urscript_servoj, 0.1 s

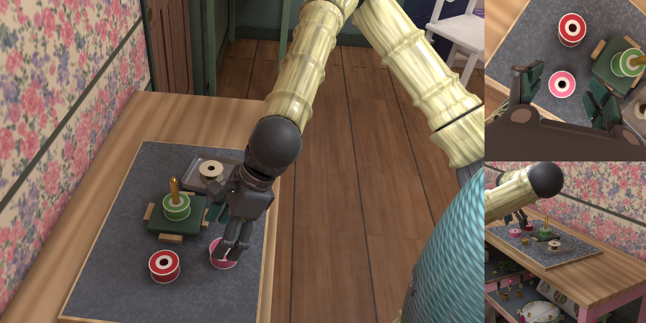R joints 127 29 73 127 -84 -63 -113, 570 67 90, 33 20 -92, 51 -86 -1, 80. Torso joints 418. Camera 380 549 730, 23 -72 -66, -95 -32 2
servoj([2.2131, 0.5110, 1.2778, 2.2183, -1.4649, -1.0991, -1.9753])
rq_move(73)
set_torso([0.418])

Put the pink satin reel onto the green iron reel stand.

servoj([2.2113, 0.5111, 1.2747, 2.2197, -1.4690, -1.0962, -1.9736])
rq_move(86)
